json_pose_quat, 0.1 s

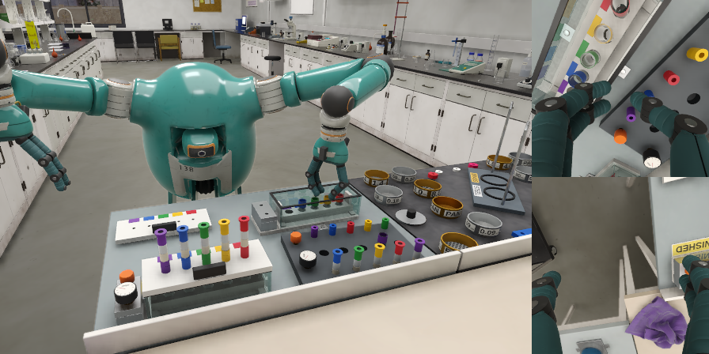R 553 -316 237, 1 0 -100, 0 100 0, 126, tips 0 -75 146, 12 74 147, -12 74 147. L 426 320 112, -5 -3 -100, 76 65 -6, 20, tips 0 20 146, 12 -18 147, -12 -18 147. Camera 1217 45 527, -90 14 -41, 15 99 1
{"right": {"position": [0.553, -0.316, 0.237], "rotation": [0.003, -0.001, 1.000, 0.001], "gripper": 0.126, "thumb": [0.000, -0.075, 0.146], "index": [0.012, 0.074, 0.147], "middle": [-0.012, 0.074, 0.147]}, "left": {"position": [0.426, 0.320, 0.112], "rotation": [0.016, -0.417, -0.909, 0.023], "gripper": 0.020, "thumb": [0.000, 0.020, 0.146], "index": [0.012, -0.018, 0.147], "middle": [-0.012, -0.018, 0.147]}}

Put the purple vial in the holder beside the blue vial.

{"left": {"position": [0.456, 0.346, 0.108], "rotation": [0.016, -0.551, -0.834, 0.019], "gripper": 0.021, "thumb": [0.000, 0.019, 0.146], "index": [0.012, -0.018, 0.146], "middle": [-0.012, -0.017, 0.147]}}
